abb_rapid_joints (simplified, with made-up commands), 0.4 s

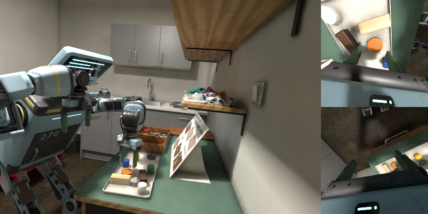R joints 149 31 -80 121 -59 98 -86, 352 -97 1029, 0 0 -100, 0 100 0, 110. L joints 133 10 -97 78 -80 87 -31, 555 12 873, -1 0 -100, -99 13 1, 67. Torso joints 312. Base. Camera 959 -644 1259, -37 92 -15, 92 39 9
T_ROB_R: MoveAbsJ [148.9,31.4,-79.9,121.2,-58.9,97.7,-86.1], v10, fine, tool0;
T_ROB_R: g_MoveTo 110.0;
T_ROB_L: MoveAbsJ [132.5,10.2,-97.5,78.0,-79.6,86.6,-30.6], v10, fine, tool0;
T_ROB_L: g_MoveTo 67.0;
Set_torso [312.4];
Set_base [0.0,0.0,0.0];

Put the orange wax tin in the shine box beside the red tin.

T_ROB_L: MoveAbsJ [130.8,10.4,-98.3,78.5,-81.1,85.0,-30.3], v50, fine, tool0;
T_ROB_L: g_MoveTo 64.0;
